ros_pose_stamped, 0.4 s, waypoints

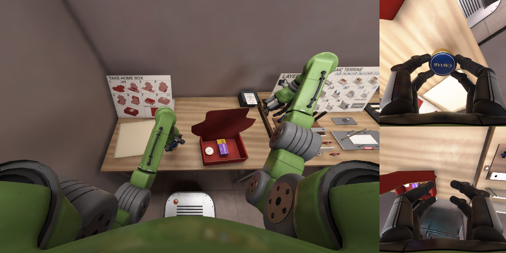R 522 -418 271, -1 18 -98, 8 -98 -18, 30, tips 18 -23 147, 18 23 147, -18 23 147, -18 -23 147. L 405 98 129, 1 1 -100, -79 61 0, 45, tips 19 30 146, 18 -31 146, -18 -25 146, -18 25 146. Base. Head 0 57. Camera 102 -2 785, 54 0 -84, 0 -100 0
right_pose: {position: {x: 0.5220, y: -0.4179, z: 0.2707}, orientation: {x: -0.995, y: -0.041, z: 0.004, w: 0.088}}
right_gripper: {position: 0.0301}
right_thumb: {thumb_x: 0.0182, thumb_y: -0.0230, thumb_z: 0.1471}
right_index: {index_x: 0.0184, index_y: 0.0230, index_z: 0.1466}
right_middle: {middle_x: -0.0184, middle_y: 0.0228, middle_z: 0.1465}
right_ring: {ring_x: -0.0184, ring_y: -0.0230, ring_z: 0.1467}
left_pose: {position: {x: 0.4045, y: 0.0983, z: 0.1287}, orientation: {x: -0.443, y: 0.896, z: 0.002, w: 0.006}}
left_gripper: {position: 0.0446}
left_thumb: {thumb_x: 0.0188, thumb_y: 0.0300, thumb_z: 0.1459}
left_index: {index_x: 0.0184, index_y: -0.0306, index_z: 0.1461}
left_middle: {middle_x: -0.0184, middle_y: -0.0248, middle_z: 0.1458}
left_ring: {ring_x: -0.0184, ring_y: 0.0246, ring_z: 0.1459}
base: {forward: 0.0000, left: 0.0000, turn_left: 0.000}
head: {pan: 0.001, tilt: 1.002}

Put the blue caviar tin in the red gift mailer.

right_pose: {position: {x: 0.5224, y: -0.4177, z: 0.2708}, orientation: {x: -0.995, y: -0.041, z: 0.003, w: 0.088}}
right_index: {index_x: 0.0184, index_y: 0.0228, index_z: 0.1468}
right_middle: {middle_x: -0.0184, middle_y: 0.0226, middle_z: 0.1470}
right_ring: {ring_x: -0.0184, ring_y: -0.0232, ring_z: 0.1471}
left_pose: {position: {x: 0.3794, y: -0.0256, z: 0.1286}, orientation: {x: -0.614, y: 0.789, z: -0.001, w: -0.001}}
left_gripper: {position: 0.0297}
left_thumb: {thumb_x: 0.0183, thumb_y: 0.0173, thumb_z: 0.1423}
left_index: {index_x: 0.0194, index_y: -0.0106, index_z: 0.1411}
left_middle: {middle_x: -0.0174, middle_y: -0.0078, middle_z: 0.1408}
left_ring: {ring_x: -0.0184, ring_y: 0.0058, ring_z: 0.1395}
base: {forward: 0.0001, left: 0.0001, turn_left: 0.000}
